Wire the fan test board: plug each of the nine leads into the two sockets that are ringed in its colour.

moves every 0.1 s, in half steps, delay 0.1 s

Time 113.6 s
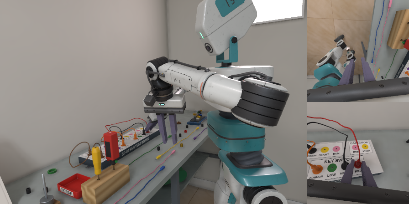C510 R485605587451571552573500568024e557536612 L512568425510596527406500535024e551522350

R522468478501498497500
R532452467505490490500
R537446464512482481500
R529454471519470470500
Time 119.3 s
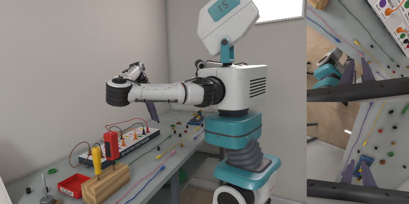C510 R583568620509596528404500529024e651518604 L499568506527596511462500593024e470522426

hold
R493518492503500498509
R486536485509500495500
R481548481519500489500
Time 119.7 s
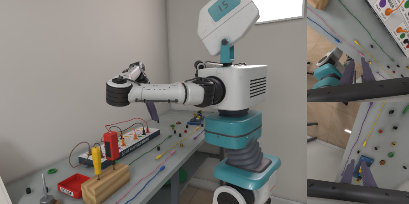C510 R582571619510595530404501529024e650518605 L499568506527596511462500593024e470522426

R479554480530498484500e439496511
R477560477536492486500e428490508
R476562475536484490500e425484503
R479570480535476496500e432486499
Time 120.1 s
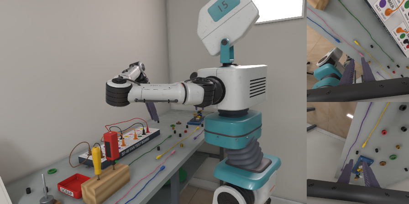C510 R578583614517584552404504526033e637518607 L499568506527596511462500593024e470522426

R482574490532472499500e447506501
R489574504520474502500
R494570517509480504500
R499556522504490502500e512538504
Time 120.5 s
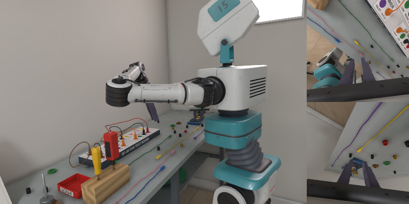C510 R574599613506571570400501508033e626520607 L499568506527596511462500593024e470522426

R500538516
R501518509
hold
hold
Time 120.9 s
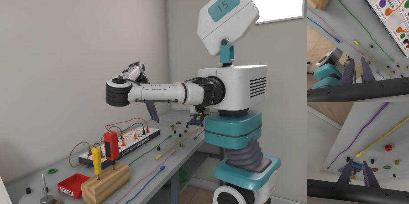C510 R574606616504571571400500505033e627526607 L499568506527596511462500593024e470522426

hold
R499514517
R499528533
R501540529
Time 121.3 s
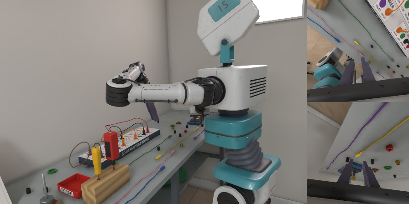C510 R574609620504571571400500505033e628527608 L499568506527596511462500593024e470522426

R500544516
R500538504
R500528500
R500514500
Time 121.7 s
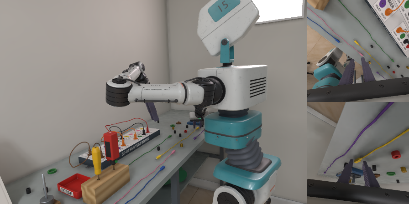C510 R574617622504571571400500505033e627530608 L499568506527596511462500593024e470522426

hold
R500502500500500500467
hold
hold
hold
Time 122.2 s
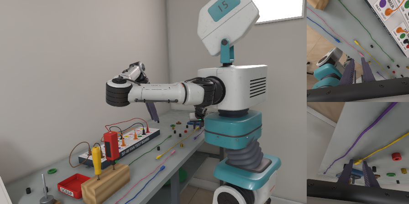C510 R574618622503570571400500505021e627531607 L499568506527596511462500593024e470522426

hold
hold
hold
hold
R501482490
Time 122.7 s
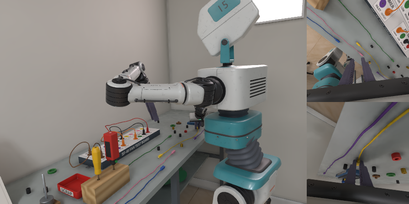C510 R574618622503570571400500505011e627531607 L499568506527596511462500593024e470522426

R498458478498500501500
R490426468498502504500
R485406463495508508500e499454498
R470396474491518520500e505448497
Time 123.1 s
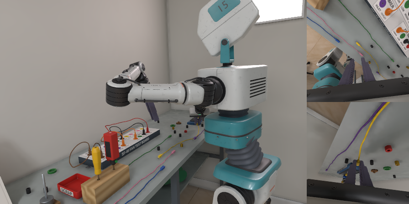C510 R572603616502572569400496507011e628524607 L499568506527596511462500593024e470522426

R456394489484524531500
R449396507480528540500
R444398519480532549500
R440398524479532555500
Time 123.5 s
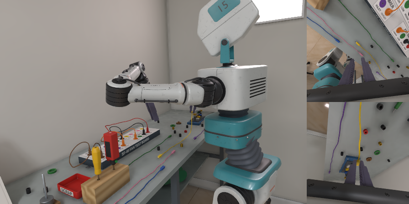C510 R563583615495580560407475527011e632517607 L499568506527596511462500593024e470522426

R432404527477530556500
R414428516476528557500e508490498
R399458502471526557500e488498500
R390492487466526556500
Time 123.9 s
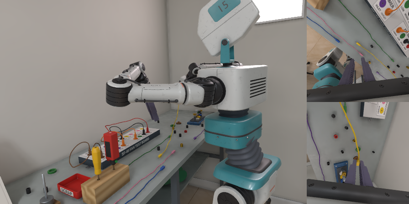C510 R546565619473584548434448554011e637514606 L499568506527596511462500593024e470522426

R386520477461524551500
R383536477455524546500
R382540478450524541500
R381540480445524537500
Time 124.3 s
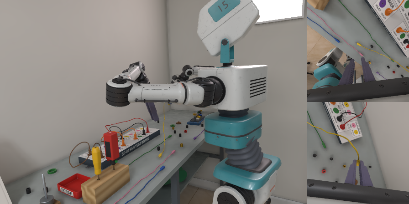C510 R521568615450582528467452581011e630520607 L499568506527596511462500593024e470522426

R380542483445526533500e439548495
R381546485447528529500e433548489
R386552484453526526500
R395562484465520519500
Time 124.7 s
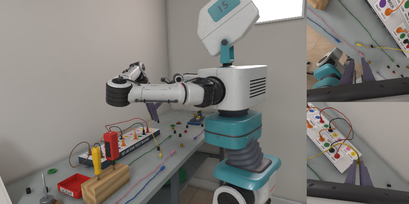C510 R491578611433574505496489599011e611533605 L499568506527596511462500593024e470522426

R406572487479514512500
R430576488490508506500
R454576493
R476562498
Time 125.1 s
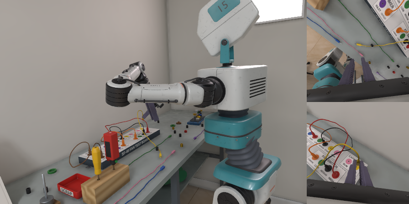C510 R475594609429571502503501600011e597544598 L499568506527596511462500593024e470522426

R490546499
R499526498
hold
hold
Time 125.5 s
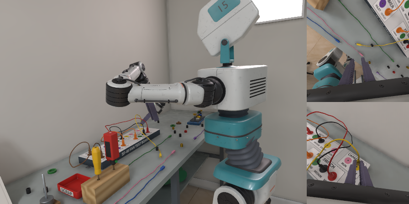C510 R474600609429571502503500600011e596547596 L499568506527596511462500593024e470522426

hold
R500506500
R500512500
R501514497
R501512497e500498500
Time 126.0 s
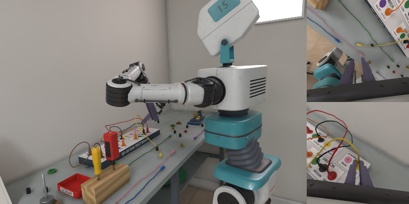C510 R474601609429571502503500600011e596547596 L499568506527596511462500593024e470522426

R500514500
R500514500
R500514500
hold
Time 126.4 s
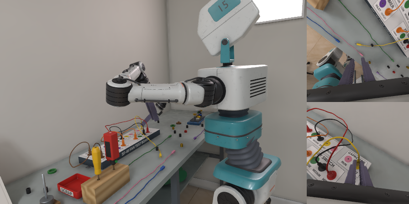C510 R474603609429570502503500600011e596548596 L499568506527596511462500593024e470522426

hold
R500522500500500496500
R503534501
R503536501499500494500
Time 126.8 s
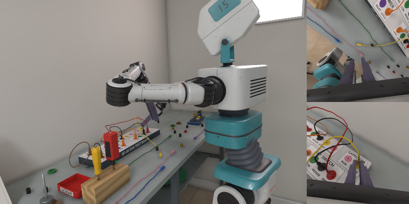C510 R474604609429570502503500600011e595548596 L500568506527596511462500593024e470522426

R503540501
R503540501499502491500
R504538500
R504520500500500496500
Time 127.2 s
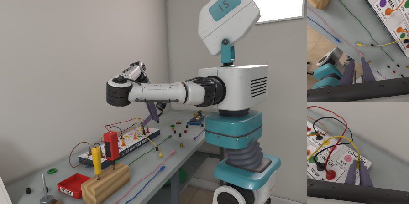C510 R474605609429571503504500600011e595549595 L500568506527596511462500593024e470522426

R502500499500498500500
R502498499
hold
hold
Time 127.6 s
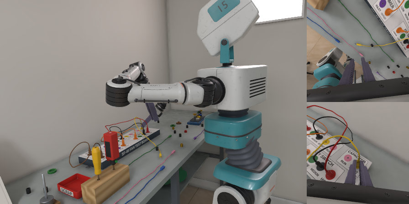C510 R474606609429571502503500600011e595549596 L499568506527596511462500593024e470522426

R502496499
R502496499500500500513
hold
hold
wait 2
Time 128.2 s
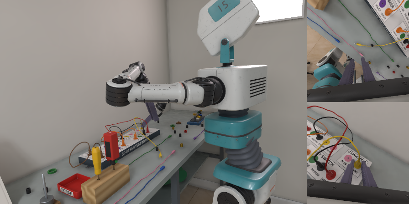C510 R474605609429571502503500600024e595549596 L499568506527596511462500593024e470522426

R500502500
hold
hold
R516484500
R536464497
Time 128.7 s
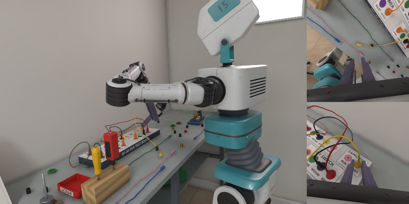C510 R475604608429571502503500600024e597548597 L499568506527596511462500593024e470522426

R557440494496502500500
R571424490490504499500e574458537
R576416483476512496500
R576412471459520494505
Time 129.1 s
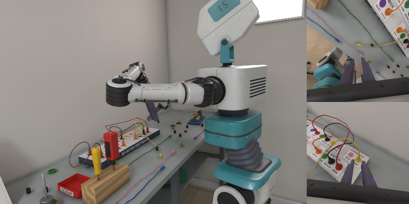C510 R488591607430571501506505600024e608543603 L499568506527596511462500593024e470522426

R567410455447526490500
R552414439440528485500
R533426415438530481500e502462503
R517440396438532479500
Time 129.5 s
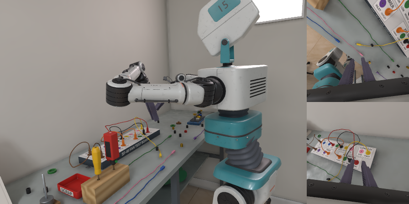C510 R502570593435575483532546583029e619533607 L499568506527596511462500593024e470522426

R508454385441532475500
R508470381443532471500
R508482381445532467500
R508492381447532466500
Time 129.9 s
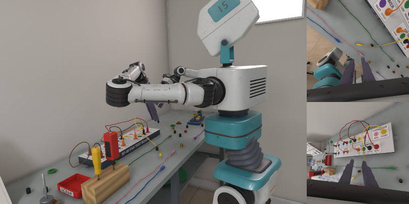C510 R503563571444576468557564552029e614529606 L499568506527596511462500593024e470522426

R507506384448530464500e459498490
R508522388450530460500e458502488
R506542396455532457500
R505562406458530453500
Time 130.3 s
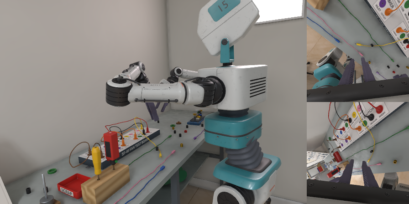C510 R505566545457576451583555511029e605529603 L499568506527596511462500593024e470522426

R501578420459530450500
R498590431463530450500
R498598438471524455500
R497598444477520462500e464548470
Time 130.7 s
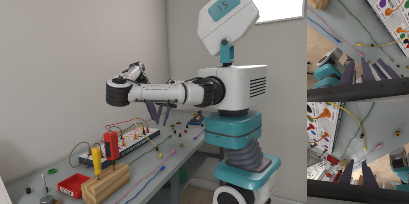C510 R505587526475573436596514477029e593541596 L499568506527596511462500593024e470522426

R495590452486512476500
R494576462494506490500
R494556474
R495538484
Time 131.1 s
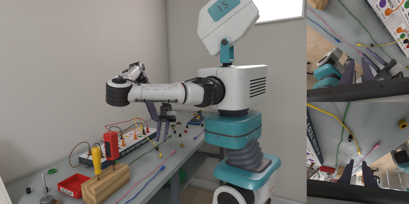C510 R504604517479571432596500471029e588549591 L499568506527596511462500593024e470522426

R498520492500500500500
hold
hold
hold
hold
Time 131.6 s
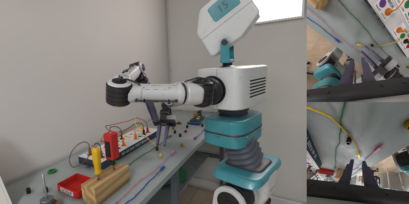C510 R504606516480571432596500471029e587551590 L499568506527596511462500593024e470522426

R494512483
R489526467
R491538470
R495544484
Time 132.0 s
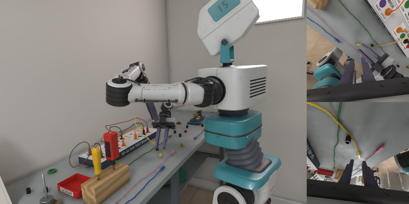C510 R503610512480571432596500471029e585552587 L499568506527596511462500593024e470522426

R499540494
R499530498
R500514500
R500504500
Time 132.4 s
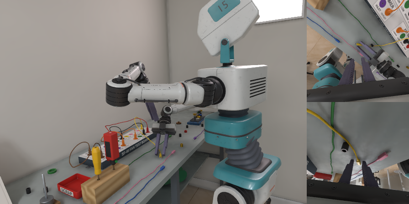C510 R502618510480570432596500471029e584557585 L499568506527596511462500593024e470522426

hold
R500502500500500500471
hold
hold
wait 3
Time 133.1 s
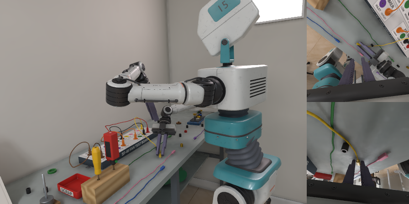C510 R502618510479570432596500471011e585558584 L499568506527596511462500593024e470522426

hold
hold
R503480505e502480511
R506452510503500501500
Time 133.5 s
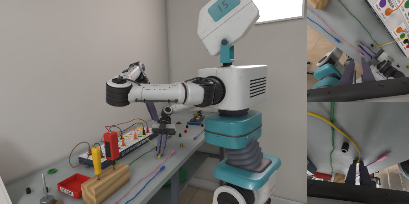C510 R502618510479570432596500471011e585558584 L499568506527596511462500593024e470522426

R509420518505498504500
R508398521507492512500
R501388525516484527500
R494388529525476538500
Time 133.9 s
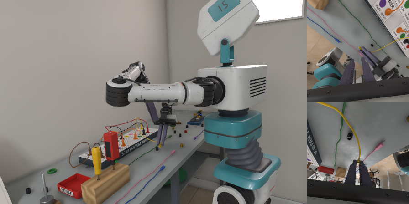C510 R504602514477572434596506473011e587547590 L499568506527596511462500593024e470522426

R481394539531470544500e509426518
R469404549538466547500
R458418562539466546500
R448434573540466544500
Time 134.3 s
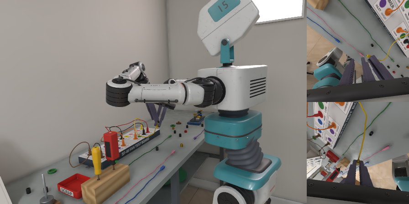C510 R500578523465577446591541500011e589532595 L499568506527596511462500593024e470522426

R442450579544466542500
R438464579547464539500
R432474578549464538500e487478489
R430484574549464536500e486482488
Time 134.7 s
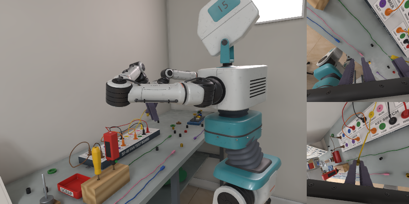C510 R485566542452579462565561545011e587524593 L499568506527596511462500593024e470522426

R430492574551466535500e476490484
R429500573553466531500e478500483
R429510568554464528500e471504478
R430522563555464525500e472508477
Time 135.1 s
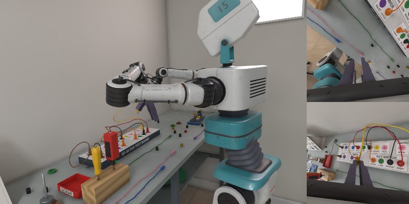C510 R472564556442578476537552577011e583524590 L499568506527596511462500593024e470522426

R434544553558466523500e475518478
R440564543557468522500
R451588532547474516500
R464604522537480511500
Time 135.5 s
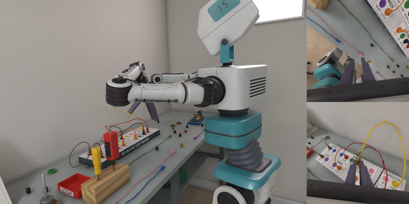C510 R457573568433573492507517598011e577527585 L499568506527596511462500593024e470522426

R478602513520488507500
R487588505507496503500e492542484
R497568502
R499544498
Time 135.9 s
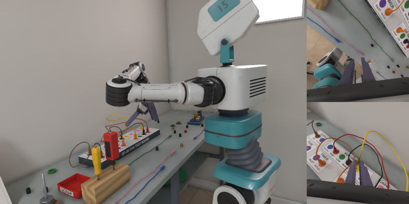C510 R451594572429571497496500600011e574538580 L499568506527596511462500593024e470522426

R500522500
hold
hold
hold
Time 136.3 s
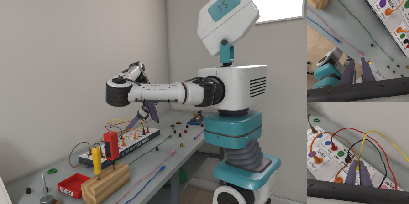C510 R451600572429571497496500600011e573541579 L499568506527596511462500593024e470522426

hold
R500500500
R500502500
R502508499
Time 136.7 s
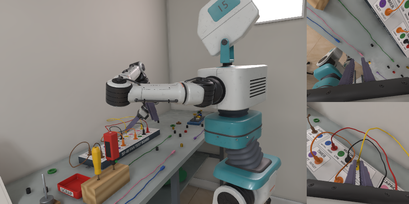C510 R451600572429571497497500600011e573541579 L499568506527596511462500593024e470522426

R501514497
R500514500
R500514500
R500514500
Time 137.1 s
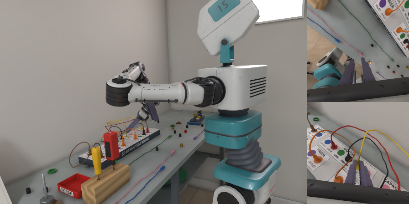C510 R451602572429571497497500600011e573543579 L499568506527596511462500593024e470522426

R503516501
hold
hold
hold
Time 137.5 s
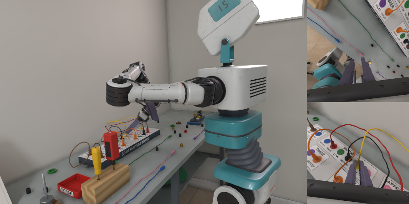C510 R451604572428570497497500600011e573544579 L499568506527596511462500593024e470522426

hold
hold
R503518501500500496500
R503528501501500495500
R503534501500500493500
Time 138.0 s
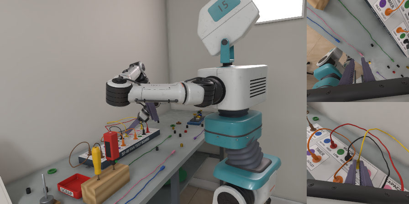C510 R451604572429570497496500600011e573544578 L499568506527596511462500593024e470522426

R504538500499500491500
R504532500
R505530501
R503516501500500496500
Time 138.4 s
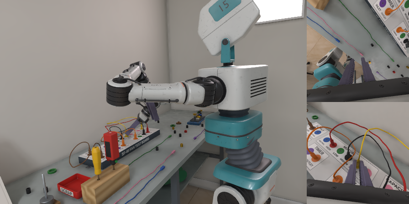C510 R451606572429570497496500600011e573545577 L500568506527596511462500593024e470522426

R503500501501500497500
R503498501502500499500
hold
hold
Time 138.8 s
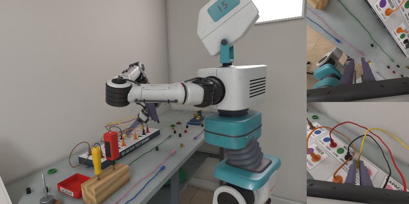C510 R451606572429570498496500600011e573545578 L499568506527596511462500593024e470522426

hold
R503496501499500498513
hold
hold
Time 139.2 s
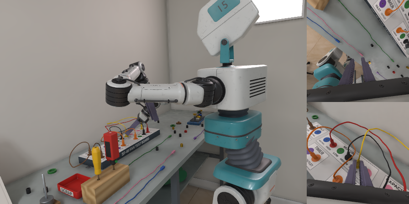C510 R451606572429571497496500600011e573545578 L499568506527596511462500593024e470522426

hold
hold
hold
hold
hold
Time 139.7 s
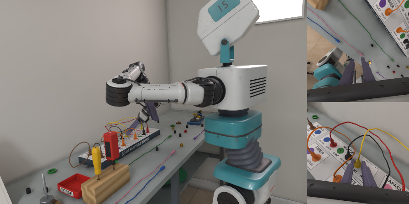C510 R452605572429571497496500600024e573545578 L499568506527596511462500593024e470522426

R497500499
hold
hold
hold
R519482500 L511516503502498496500
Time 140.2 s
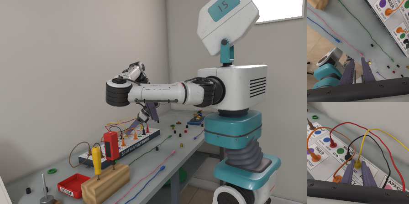C510 R451605572429571497496500600024e573545578 L499568506527596511462500593024e470522426

R538462501500502500500e535468547 L525534506507494491500
R559440505497504499500e550454561 L533550508514484480500
R575426504491508493500e560448562 L536560509521474469500
R580416506477520486500e553446550 L538566510523466465500
